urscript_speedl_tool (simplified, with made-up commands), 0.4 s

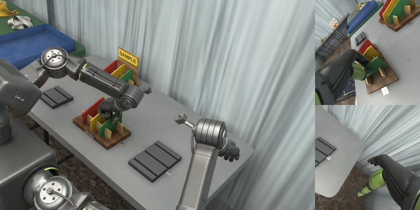R 239 702 677, 0 100 0, 66 0 75, 96, tips 15 -12 123, 21 106 124, 4 106 125, -13 107 122, -28 104 102. L -92 861 1031, -5 100 4, 73 7 -68, 0, tips 15 -39 124, 23 -54 125, 6 -54 125, -10 -40 62, -21 -40 56. Base. Camera 945, 6 60 80, 99 -11 0

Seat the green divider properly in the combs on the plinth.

right: speedl(in_tool([0.000, -0.001, 0.000, 0.00, 0.00, 0.00]), a=5)
right: rq_move(0)
right: set_thumb([0.000, 0.000, 0.000])
right: set_index([0.000, 0.000, 0.000])
right: set_middle([0.000, 0.000, 0.000])
right: set_ring([0.000, 0.000, 0.000])
right: set_little([0.000, 0.000, 0.000])
left: speedl(in_tool([0.001, -0.003, 0.008, -0.02, 0.00, 0.00]), a=5)
left: rq_move(255)
left: set_thumb([0.000, 0.000, 0.000])
left: set_index([0.000, 0.000, 0.000])
left: set_middle([0.001, 0.003, 0.000])
left: set_ring([0.000, -0.001, -0.009])
left: set_little([-0.001, -0.001, -0.008])
set_base([0.000, 0.000, 0.000])
